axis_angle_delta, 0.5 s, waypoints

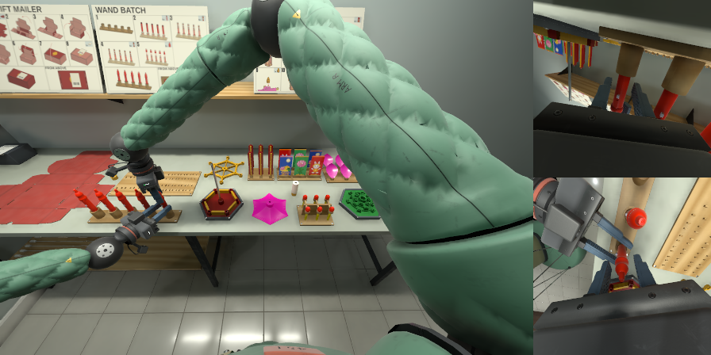R 634 315 128, 0 0 -100, 94 34 0, 40. L 628 317 74, 84 -52 -11, 53 85 0, 36. Base. Camera 144 -4 610, 74 -11 -67, -15 -99 1

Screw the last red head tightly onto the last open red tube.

right position: -1.5 -1.0 8.0; gripper: 5.0
left position: -7.1 2.2 1.1; gripper: 5.0
base: 0.0 0.0 0.0
